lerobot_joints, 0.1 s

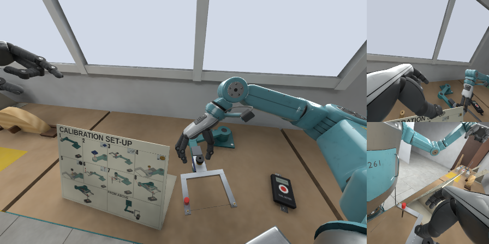R joints 78 58 -64 120 115 -73 -11, 351 -143 220, -37 9 -92, 24 97 0, 58, tips 15 12 124, 21 84 125, 4 85 125. L joints 81 36 -20 83 104 -95 37, 499 172 451, -41 -71 -58, -87 50 0, 43, tips 15 -7 124, 15 -87 126, 6 -43 74. Torso joints 284. Base. Head -20 40. Camera 157 -29 548, 72 -26 -64, -34 -94 0
{"right_j1.pos": 78.5, "right_j2.pos": 58.1, "right_j3.pos": -63.5, "right_j4.pos": 119.9, "right_j5.pos": 115.2, "right_j6.pos": -72.6, "right_j7.pos": -11.0, "right_grip.pos": 60, "right_thumb_x.pos": 15.1, "right_thumb_y.pos": 11.8, "right_thumb_z.pos": 124.2, "right_index_x.pos": 20.9, "right_index_y.pos": 84.3, "right_index_z.pos": 125.5, "right_middle_x.pos": 4.5, "right_middle_y.pos": 84.7, "right_middle_z.pos": 125.3, "left_j1.pos": 81.4, "left_j2.pos": 35.8, "left_j3.pos": -19.7, "left_j4.pos": 83.4, "left_j5.pos": 103.8, "left_j6.pos": -95.0, "left_j7.pos": 37.4, "left_grip.pos": 45, "left_thumb_x.pos": 15.4, "left_thumb_y.pos": -7.2, "left_thumb_z.pos": 124.4, "left_index_x.pos": 15.1, "left_index_y.pos": -86.7, "left_index_z.pos": 125.7, "left_middle_x.pos": 6.4, "left_middle_y.pos": -43.1, "left_middle_z.pos": 74.0, "t1.pos": 283.7, "forward.pos": 0.0, "left.pos": 0.0, "turn_left.pos": 0.0, "pan.pos": -20.0, "tilt.pos": 40.1}

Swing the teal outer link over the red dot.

{"right_j1.pos": 78.4, "right_j2.pos": 59.8, "right_j3.pos": -63.2, "right_j4.pos": 121.3, "right_j5.pos": 108.8, "right_j6.pos": -71.1, "right_j7.pos": -14.7, "right_grip.pos": 58, "right_thumb_x.pos": 15.1, "right_thumb_y.pos": 13.8, "right_thumb_z.pos": 124.2, "right_index_x.pos": 20.9, "right_index_y.pos": 82.3, "right_index_z.pos": 125.5, "right_middle_x.pos": 4.5, "right_middle_y.pos": 82.6, "right_middle_z.pos": 125.3, "left_j1.pos": 81.4, "left_j2.pos": 35.8, "left_j3.pos": -19.7, "left_j4.pos": 83.5, "left_j5.pos": 103.8, "left_j6.pos": -95.0, "left_j7.pos": 37.4, "left_grip.pos": 44, "left_thumb_x.pos": 15.2, "left_thumb_y.pos": -6.8, "left_thumb_z.pos": 124.4, "left_index_x.pos": 15.4, "left_index_y.pos": -86.5, "left_index_z.pos": 125.6, "left_middle_x.pos": 6.4, "left_middle_y.pos": -43.3, "left_middle_z.pos": 73.3, "t1.pos": 283.7, "forward.pos": 0.0, "left.pos": 0.0, "turn_left.pos": 0.0, "pan.pos": -20.0, "tilt.pos": 40.1}
